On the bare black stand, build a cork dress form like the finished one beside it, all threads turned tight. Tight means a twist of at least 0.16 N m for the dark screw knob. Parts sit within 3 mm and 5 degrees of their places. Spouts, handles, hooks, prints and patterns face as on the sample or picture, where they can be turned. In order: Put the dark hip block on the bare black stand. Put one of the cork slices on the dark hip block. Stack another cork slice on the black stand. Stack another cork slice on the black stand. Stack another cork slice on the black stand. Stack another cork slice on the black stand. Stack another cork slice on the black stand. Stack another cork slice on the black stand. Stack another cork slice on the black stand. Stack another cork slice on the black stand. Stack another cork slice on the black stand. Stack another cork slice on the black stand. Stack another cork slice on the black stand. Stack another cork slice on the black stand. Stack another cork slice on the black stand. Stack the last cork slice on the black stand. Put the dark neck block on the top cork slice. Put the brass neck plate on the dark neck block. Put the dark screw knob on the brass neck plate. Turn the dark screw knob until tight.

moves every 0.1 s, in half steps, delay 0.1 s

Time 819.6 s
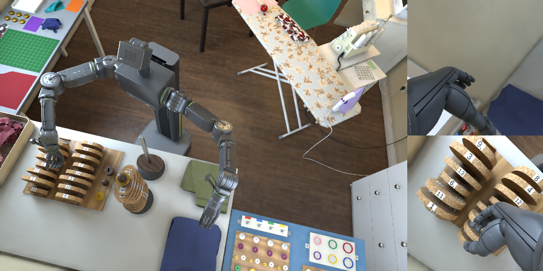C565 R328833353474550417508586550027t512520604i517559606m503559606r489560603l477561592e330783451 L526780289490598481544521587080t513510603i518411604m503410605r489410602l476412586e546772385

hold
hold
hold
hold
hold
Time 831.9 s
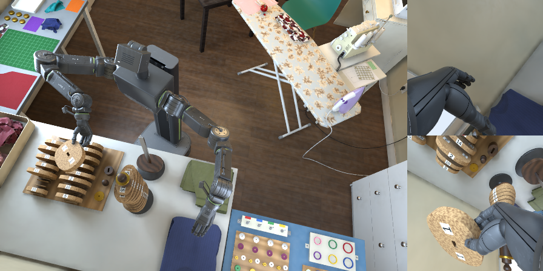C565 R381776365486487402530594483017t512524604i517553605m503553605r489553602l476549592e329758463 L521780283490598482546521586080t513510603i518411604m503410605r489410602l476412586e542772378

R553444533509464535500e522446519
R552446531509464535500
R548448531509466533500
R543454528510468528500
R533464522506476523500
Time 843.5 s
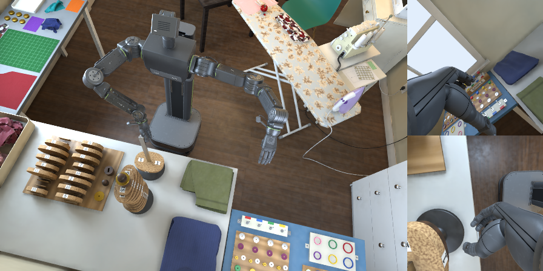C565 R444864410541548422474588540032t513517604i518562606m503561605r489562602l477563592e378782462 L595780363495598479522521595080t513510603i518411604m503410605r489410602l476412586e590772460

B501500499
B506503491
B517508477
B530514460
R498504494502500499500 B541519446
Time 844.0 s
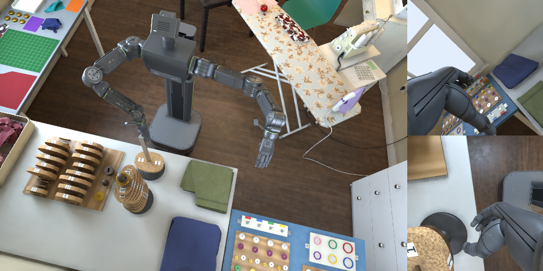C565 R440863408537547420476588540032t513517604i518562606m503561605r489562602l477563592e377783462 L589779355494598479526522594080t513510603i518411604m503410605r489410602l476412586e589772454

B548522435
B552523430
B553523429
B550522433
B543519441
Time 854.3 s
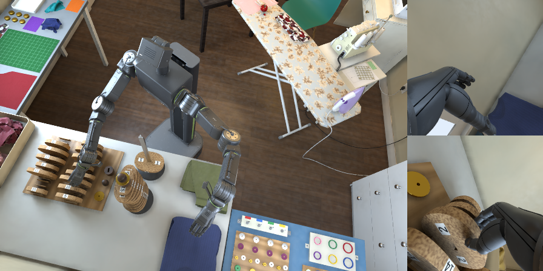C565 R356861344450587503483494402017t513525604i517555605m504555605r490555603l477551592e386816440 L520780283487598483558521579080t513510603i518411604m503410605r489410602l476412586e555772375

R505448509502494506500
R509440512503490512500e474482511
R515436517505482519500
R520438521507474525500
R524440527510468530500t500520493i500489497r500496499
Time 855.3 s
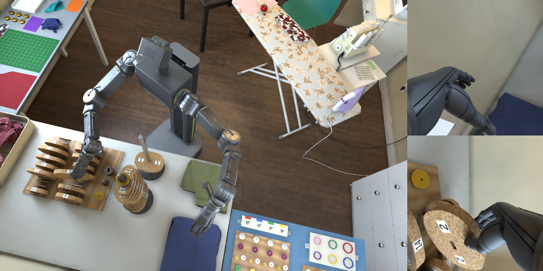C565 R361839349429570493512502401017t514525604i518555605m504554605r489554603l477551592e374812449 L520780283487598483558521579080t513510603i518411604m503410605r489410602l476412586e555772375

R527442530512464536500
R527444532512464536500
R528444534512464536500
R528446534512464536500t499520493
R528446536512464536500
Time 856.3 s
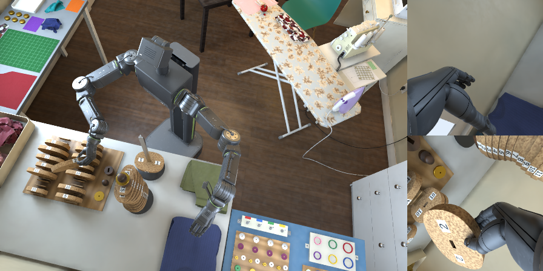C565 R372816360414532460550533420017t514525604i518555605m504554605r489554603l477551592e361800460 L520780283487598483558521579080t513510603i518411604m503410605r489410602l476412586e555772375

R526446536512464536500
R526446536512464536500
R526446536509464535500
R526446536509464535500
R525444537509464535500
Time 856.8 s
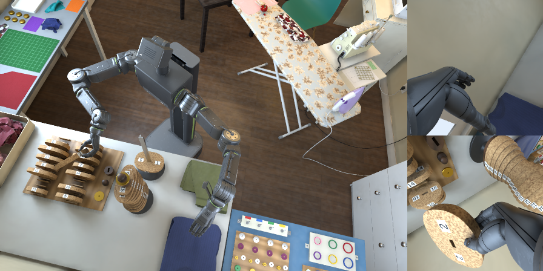C565 R378805366421516441557553437017t513525604i518555605m504554605r489554603l477551592e357791466 L520780283487598483558521579080t513510603i518411604m503410605r489410602l476412586e555772375

R525444537512464536500
R525446537512464536500
R525446537512464536500
R525448537510464537500
R525446537510464537500
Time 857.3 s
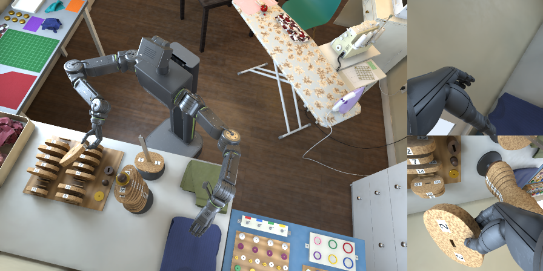C565 R383794372436503423555571457017t513525604i518555605m504554605r489554603l477551592e354782473 L520780283487598483558521579080t513510603i518411604m503410605r489410602l476412586e555772375

R525446537510464537500
R526446536510464537500
R525446537512464536500
R525446537512464536500
R525444537511464534500
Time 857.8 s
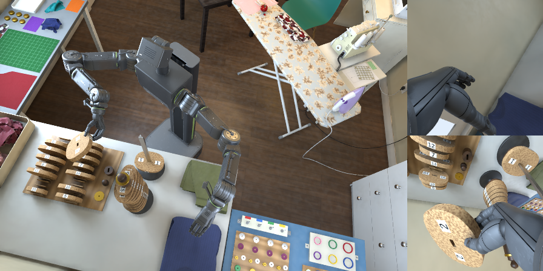C565 R389784378457496410544587475017t513525604i518555605m504554605r489554603l477551592e353773480 L520780283487598483558521579080t513510603i518411604m503410605r489410602l476412586e555772375

R525444537509464535500t497520493m500494498r501495498
R525444537509464535500
R524444535510464537500
R526444534510464537500t498520493r500497499
R526444534510464537500
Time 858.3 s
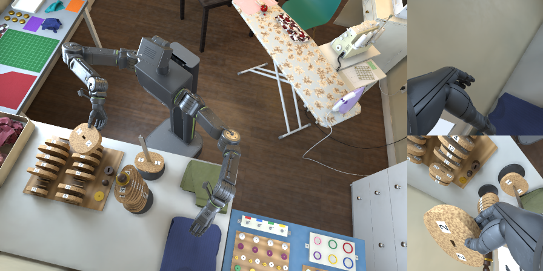C565 R395773385482496402525596492017t512525605i518554605m504554605r490553602l477551592e354765486 L520780283487598483558521579080t513510603i518411604m503410605r489410602l476412586e555772375

R524448533509466533500
R521454530508470531500
R515462523506478523500
R511474516504484515500
R505484511
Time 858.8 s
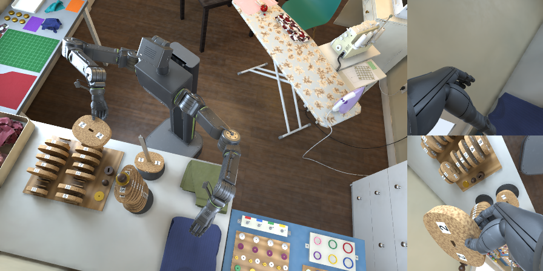C565 R400764391505501400504600502017t512525605i518554605m504554605r490554602l477551592e355759489 L520780283487598483558521579080t513510603i518411604m503410605r489410602l476412586e555772375

R502492506501496504500
hold
hold
R501498504498500501500
Re501494504
Rt500520493
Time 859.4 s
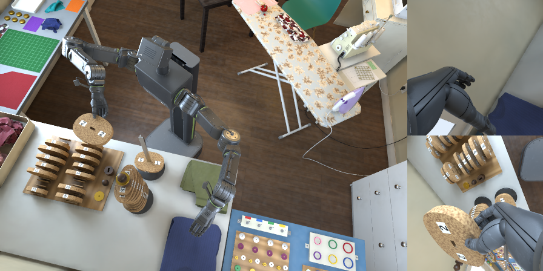C565 R401762391509503400500600503017t512525605i518554605m504554605r490554602l477551592e356758490 L520780283487598483558521579080t513510603i518411604m503410605r489410602l476412586e555772375

hold
hold
hold
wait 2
R497500505
hold
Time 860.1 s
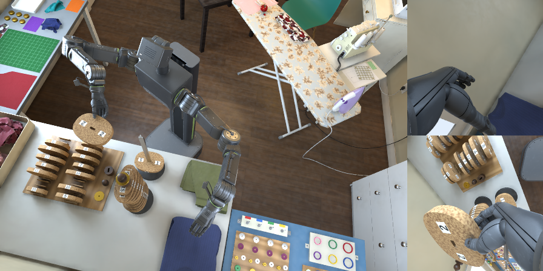C565 R401762391509503400500600503017t512525605i518554605m504554605r490554602l477551592e356757490 L520780283487598483558521579080t513510603i518411604m503410605r489410602l476412586e555772375

hold
hold
hold
B497500503
B487500510
B472499521
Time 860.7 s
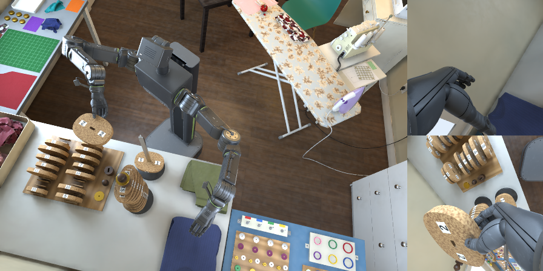C565 R401762391509503400500600503017t512525605i518554605m504554605r490554602l477551592e356758490 L521780284487598483558521579080t513510603i518411604m503410605r489410602l476412586e555772375

B458498531
B448497539
B441497544
B438496547
B439496547
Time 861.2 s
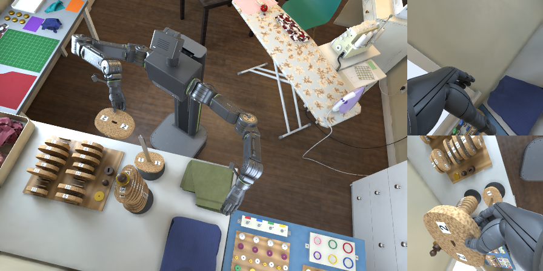C565 R425762402520502402499600502017t512525605i518554605m504554605r490554602l477551592e368757495 L557780309489598482548522585080t513510603i518411604m503410605r489410602l476412586e580772403

B444497543
B453498536
B464498527
B478499517
hold
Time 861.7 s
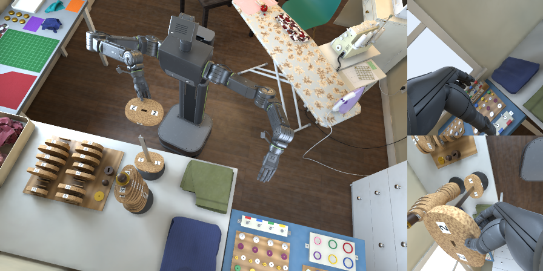C565 R452762418534502406499600502017t512525605i518554605m504554605r490554602l477551592e382758501 L596780345492598480536522591080t513510603i518411604m503410605r489410602l476412586e604772440

hold
hold
hold
hold
hold
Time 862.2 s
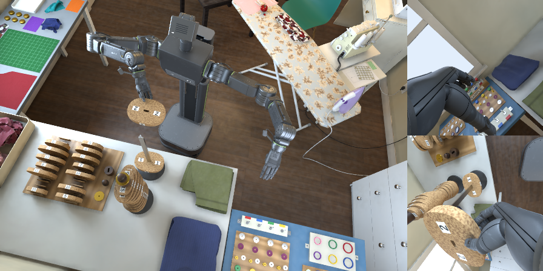C565 R453763417535503406499600503017t512525605i518554605m504554605r490554602l477551592e383758501 L597781345492598481535521591080t513510603i518411604m503410605r489410602l476412586e606772443

hold
hold
hold
R498500501
hold
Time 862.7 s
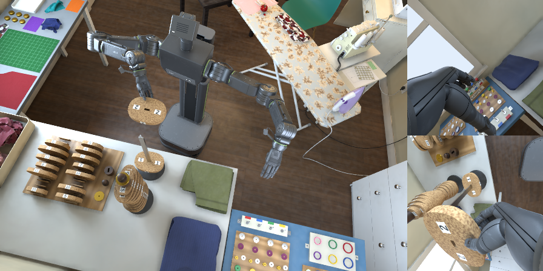C565 R453762418535503406499600503017t512525605i518554605m504554605r490554602l477551592e383758501 L598780346492598480535521591080t513510603i518411604m503410605r489410602l476412586e606772443

hold
hold
R494500485498498501500t501520493i500489496m500495498
R488502462
R482502432496496501500
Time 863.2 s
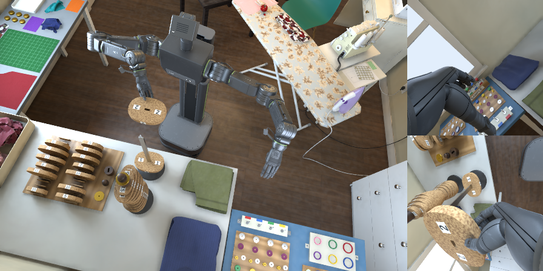C565 R454762418535503407499600502017t513525605i518554605m503554605r490554602l477551592e384758501 L598780347492598480535521591080t513510603i518411604m503410605r489410602l476412586e606772443

R476504413495494504500
R474504404493494504500
R474504404493494504500
R474504414e521512457
R479504429e521506463
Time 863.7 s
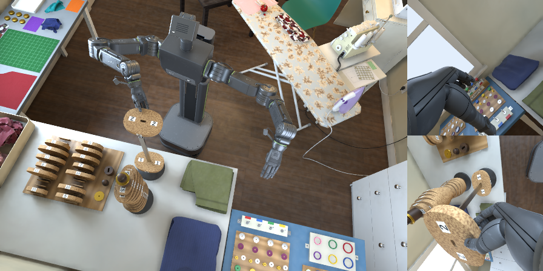C565 R449763399539501408497600500017t513525605i518554605m503554605r490554602l477551592e387762491 L598780346492598480535521591080t513510603i518411604m503410605r489410602l476412586e606772443

R484506450
R489508468498500501500
R494512485
R496516495
R498520501
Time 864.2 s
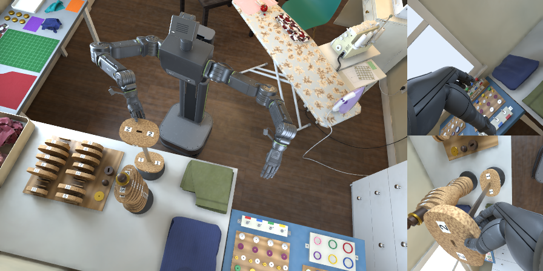C565 R447765390540500408496600499017t513525605i518554605m503554605r490554602l477551592e389763488 L598780346492598480535521591080t513510603i518411604m503410605r489410602l476412586e606772444

R499524502
R499530504
R499536504
R499538504
R499538504
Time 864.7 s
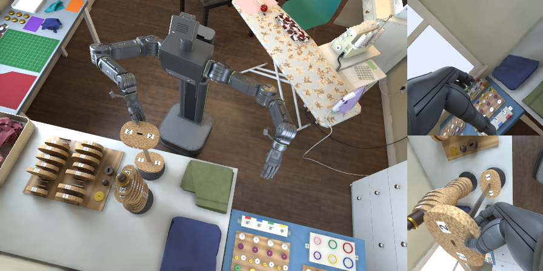C565 R447770390540500408496600499017t513525605i518554605m503554605r490554602l477551592e388765488 L598780346492598480535521591080t513510603i518411604m503410605r489410602l476412586e606772444

R499532504
R499526502
R499518504
hold
hold
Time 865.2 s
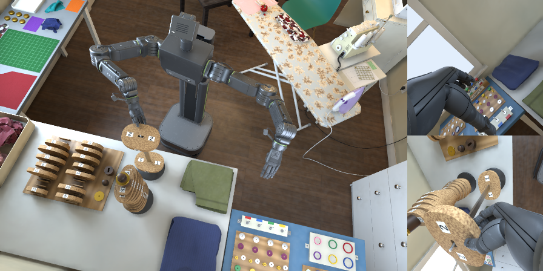C565 R447776390540500408496600498017t513525605i518554605m503554605r490553602l477551592e387768488 L598780346492598480535521591080t513510603i518411604m503410605r489410602l476412586e606772444

hold
hold
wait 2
R497496505
hold
hold
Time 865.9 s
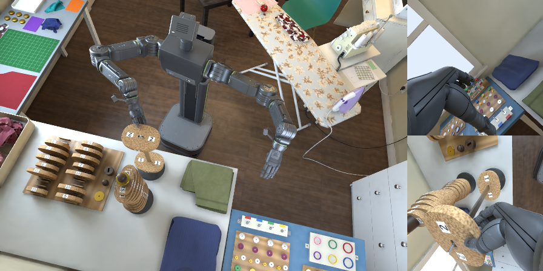C565 R447777390540500408496600499017t513525605i518554605m503554605r490553602l477551592e387768488 L598780346492598480535521591080t513510603i518411604m503410605r489410602l476412586e606772444

hold
R500510506
R500526506
R499556504
R499584504e490536501
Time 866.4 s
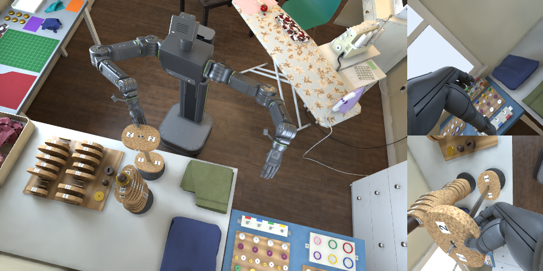C565 R447778390540500408496600499017t513525605i518554605m503554605r490554602l477551592e387769488 L598780346492598480535521591080t513510603i518411604m503410605r489410602l476412586e606772444

R499614504e488548501
R499634504
R499644504
R500648506
R500648506
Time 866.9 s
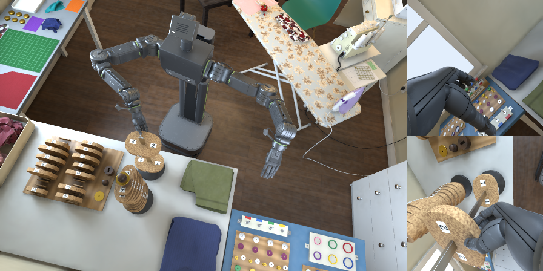C565 R447800390540500408496600498017t513525605i518554605m503554605r490553602l477551592e384779488 L598780346492598480535521591080t513510603i518411604m503410605r489410602l476412586e606772444

R500650506
R499650504
R499648504
R497640505
R500628506
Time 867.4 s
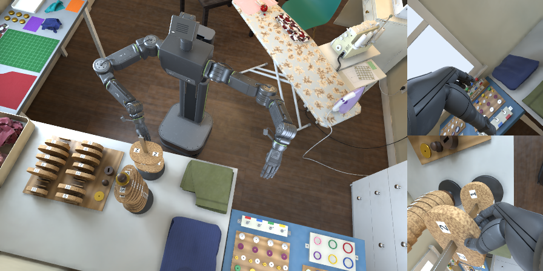C565 R447830390540500408497600498017t513525605i518554605m503554605r490553602l477551592e385795487 L598780346492598480535521591080t513510603i518411604m503410605r489410602l476412586e606772444

R500604506
R500578506
R497548505
R499526504502500501500t499516495i499492498m500497499r500498499
R499512504510500506500t500505499i500497500m500499500r500499500
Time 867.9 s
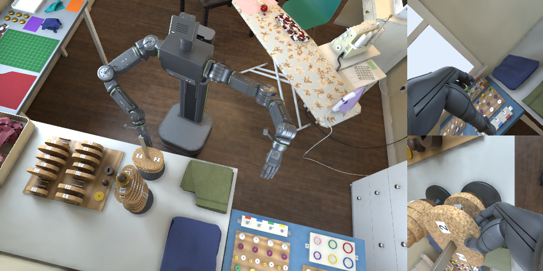C565 R447851390540500408497600498017t513524605i518554605m503554605r490554602l477551592e388808487 L598780346492598480535521591080t513510603i518411604m503410605r489410602l476412586e606772444

R499504504521500509500t500499500i500501500m500501500r500501500l500501500
R499496502530500512500t500499500m500501500r500501500l500502500
R499490502537502515500t500499500i500502500m500502500r500502500l500503500
R499490502540502518500t500498500i500502500m500502500r500502500l500503500
R497492505540502518500t500494500i500506500m500505500r500506500l500507500
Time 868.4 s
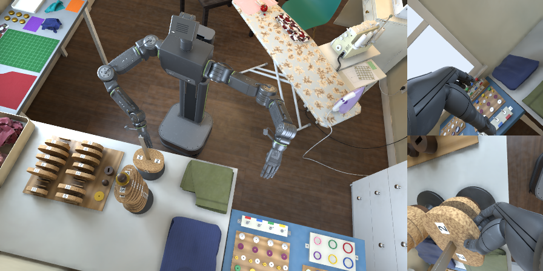C565 R447852390539515409491599512021t513522605i518556605m503556605r489556603l477553592e389801483 L598780347492598480535521591080t513510603i518411604m503410605r489410602l476412586e606772444

R498500509540502518500i500506500m500505500r500506499l500509500
R495508514535502515500t500497500
R495522518530502512500i499501500r500501500
R491532521524500510500
R487528528517500508500i499499500
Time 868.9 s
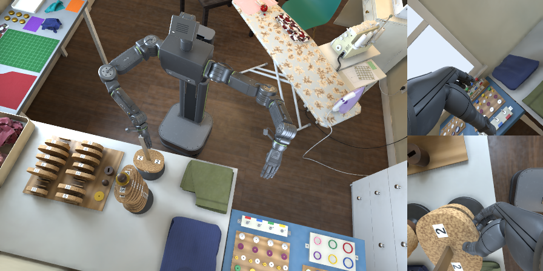C565 R446854392535542416480591537033t513517605i518563605m503562605r489562602l477563592e393792476 L598780346492598480535521591080t513510603i518411604m503410605r489410602l476412586e606772444

R486518539512500505500m500499500
R492506554
R502500568i500499500
R510498576
R515500577
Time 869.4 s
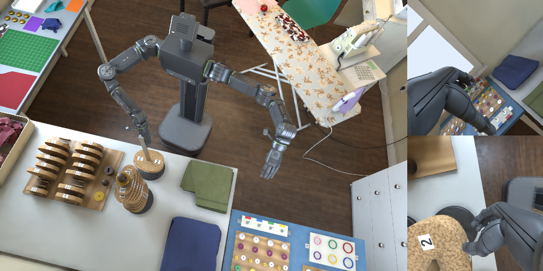C565 R445858401533550420477587544031t513517605i517561605m503561605r489562602l477563592e390792480 L598780346492598480535521591080t513510603i518411604m503410605r489410602l476412586e606772444

R511500557
hold
hold
hold
hold
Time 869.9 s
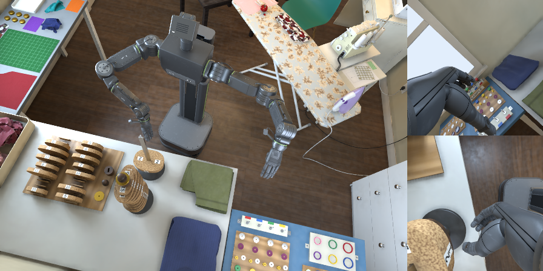C565 R446858409533550420477587544031t513517605i517561605m503561605r489562602l477563592e388792482 L598780347492598480535521591080t513510603i518411604m503410605r489410602l476412586e606772443

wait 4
R500500500
hold
hold
hold
B501500499
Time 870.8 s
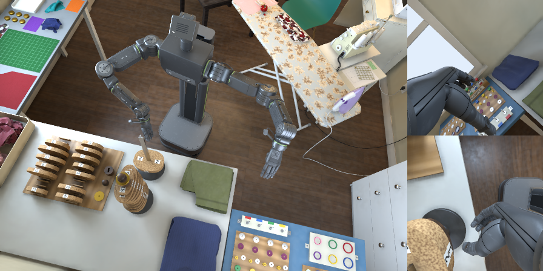C565 R447858409533550420477587544031t513517605i517561605m503561605r489562602l477563592e388792482 L598780346492598480535521591080t513510603i518411604m503410605r489410602l476412586e606772444

B506501493
R499498502 B516502481
B528502467
B539503455
B547503446
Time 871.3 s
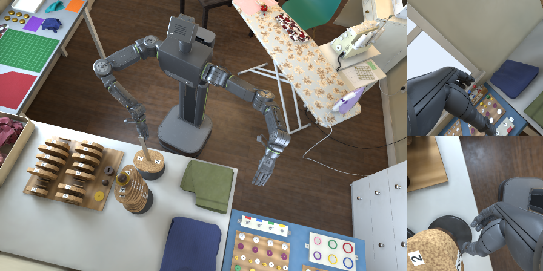C565 R437858406528550418480587545031t513517605i517561605m503561605r489562602l477563592e384792482 L584780334491598480541522589080t513510603i518411604m503410605r489410602l476412586e600772432

B552503440
B553503438
B551503440
B546503446
B539503454
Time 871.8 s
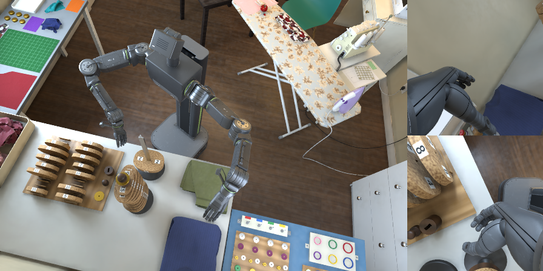C565 R399859398508550414491587549031t513517605i517561605m503561605r489562602l477563592e365792485 L524780293487598484560521577080t513510603i518411604m503410605r489410602l476412586e562772383

B529502465
B518501478
hold
hold
hold
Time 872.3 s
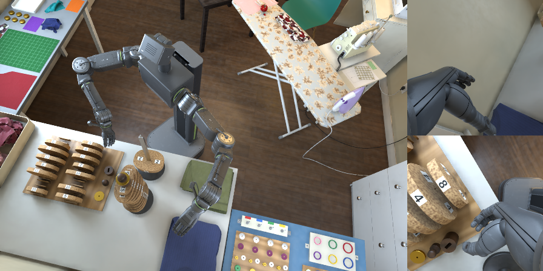C565 R387858398502550413495587550031t513517605i517561605m503561605r489562602l477563592e359792487 L505780284486598485566521572080t513510603i518411604m503410605r489410602l476412586e549772372

hold
hold
hold
hold
hold
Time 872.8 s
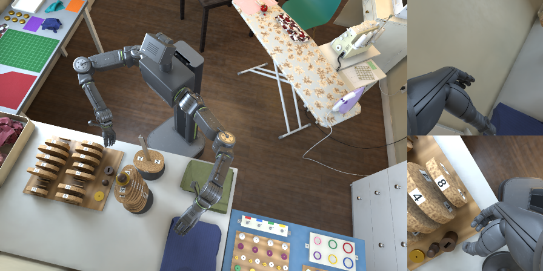C565 R387859398502550413495587550031t513517605i517561605m503561605r489562602l477563592e360792487 L505780284486598485566521573080t513510603i518411604m503410605r489410602l476412586e549772372

hold
hold
hold
R496498501499504498500t500502500i500499500m500499500r500499500
R492496502496508495500t500505499r500498500l500498500
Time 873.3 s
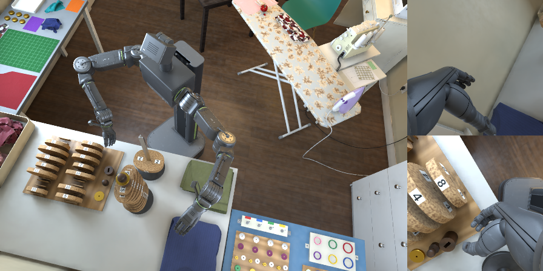C565 R388858398502550413495587550031t513517605i517561605m503561605r489562602l477563592e360792487 L506780284486598484565521573080t513510603i518411604m503410605r489410602l476412586e549772372

R486494502494516491500t500511497i500495499m500497499
R480492501490526486500t499500500i500499500m500499500
R471490500489534482500
R466488499488540478500t500495501
R462488498485542477500
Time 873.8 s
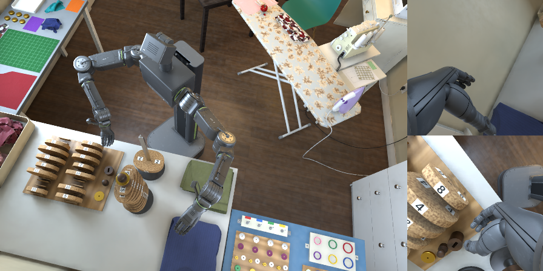C565 R384857397493546411509589545026t512521604i517559605m503559605r489560602l477561592e359793489 L506780284486598484566521573080t513510603i518411604m503410605r489410602l476412586e549772372

R462488498485544475500
R462488498485544475500
R464488497485544475500
R462488496485544475500
R462486496485544475500
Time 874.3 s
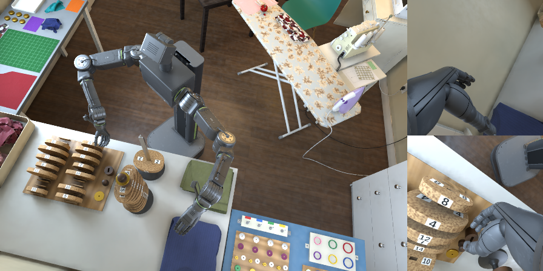C565 R376855396473540412536589530027t513519604i517559605m503560605r489560602l477561592e358796494 L506780284486598484566521573080t513510603i518411604m503410605r489410602l476412586e549772372

R462488496485544475500
R464486495485546475500
R462486496485546475500
R462486496485546475500
R462486496483544476500
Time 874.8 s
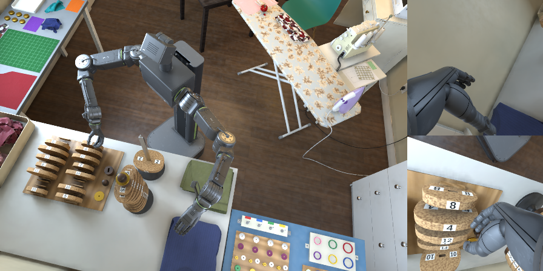C565 R367852395453538420556582506027t513519604i517559605m503560605r489560602l477561592e358799497 L506780284486598485566521573080t513510603i518411604m503410605r489410602l476412586e549772372

R464488495483544476500
R461490494485544477500
R461492494485544477500
R461494494485544477500
R461496494485544475500
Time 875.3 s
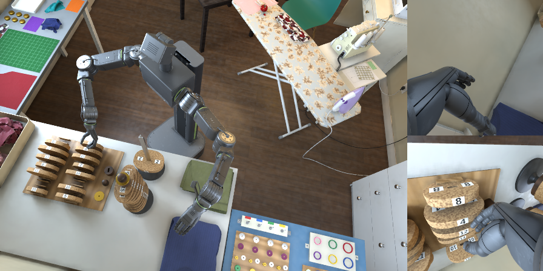C565 R359850394437540433567571479027t513519604i517559605m503560605r489560602l477561592e358803498 L506780284486598484566521573080t513510603i518411604m503410605r489410602l476412586e549772372

R461496494485544475500
R459496493485544475500
R459498493485544475500
R459498493484546478500
R459498495485546477500
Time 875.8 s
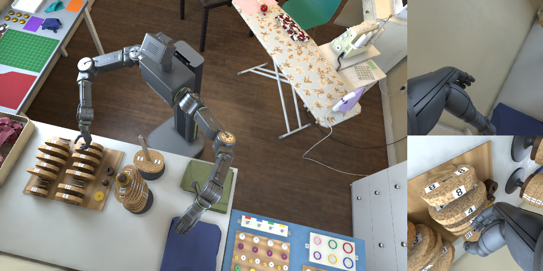C565 R350850392426546450567556452027t513519604i517559605m503560605r489560602l477561592e359806497 L506780284486598484566521573080t513510603i518411604m503410605r489410602l476412586e549772372

R459496493485544477500
R459496493485544475500
R459498493483544476500
R459496493483544476500e507508479
R457496493485544475500
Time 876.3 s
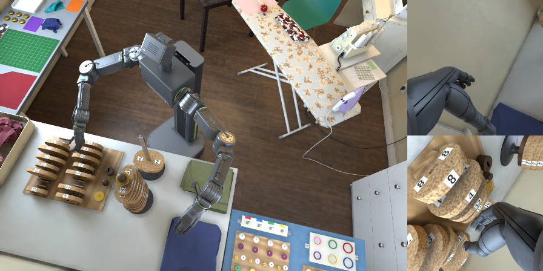C565 R342850391422555469556539427027t513519604i517559605m503560605r489560602l477561592e361810495 L506780284486598484565521573080t513510603i518411604m503410605r489410602l476412586e549772372

R457496493485544475500
R457496493485544477500
R457498493485544477500
R457498493485546477500
R457496493485546475500
